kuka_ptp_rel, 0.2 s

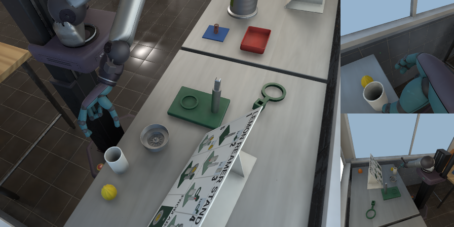R joints -37 63 -61 140 15 3 133, 279 -263 161, 40 -48 -78, -77 -64 0, 76, tips 15 2 125, 24 95 125, 7 91 125, -10 40 66, -22 39 60. Torso joints 819. Base. Camera 673 -529 760, -29 52 -81, 92 38 -9

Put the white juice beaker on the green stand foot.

PTP_REL {A1 4.49, A2 4.23, A3 3.71, A4 -4.44, A5 1.60, A6 -1.39, A7 0.75}
GRIP(72.6)
SET_thumb({thumb_x 0.1, thumb_y 0.9, thumb_z 0.1})
SET_index({index_x -0.1, index_y -3.0, index_z 0.1})
